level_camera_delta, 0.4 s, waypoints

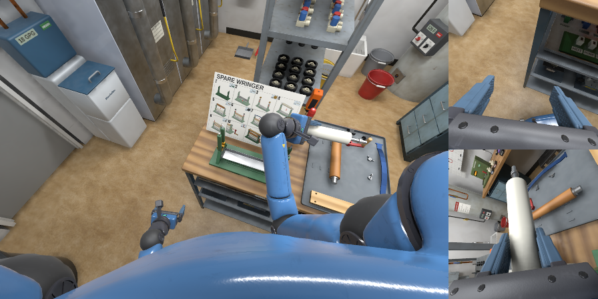R 327 546 401, 83 49 27, -20 71 -68, 44. L -238 860 201, 2 74 67, 99 7 -12, 94. Base. Camera 1682, 0 86 51, 100 0 0

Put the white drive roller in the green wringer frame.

R501499499500500500490 L501499499500500500500 B554600479
